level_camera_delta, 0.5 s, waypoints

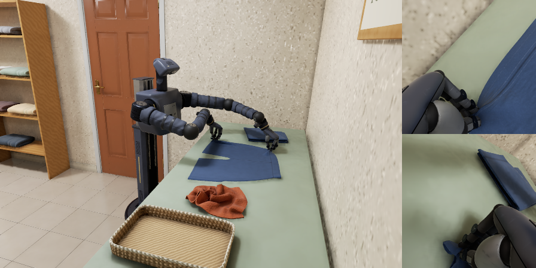R 110 659 1832, 1 100 1, 81 -1 58, 0, tips 14 38 124, 22 49 125, 3 49 125, -13 47 122, -27 48 110. L 468 665 1649, 0 100 1, -88 -1 48, 2, tips 16 -34 125, 22 -51 126, 4 -52 126, -12 -47 122, -28 -49 110. Base. Camera 691, 1 33 95, 100 -2 0

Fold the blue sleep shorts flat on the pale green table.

R490445453504502499500t506532485i497482491m502492496r500500500l500500500 L494463471504502498498t503465483i497520491m501511494r500500500l500500500 B500500500
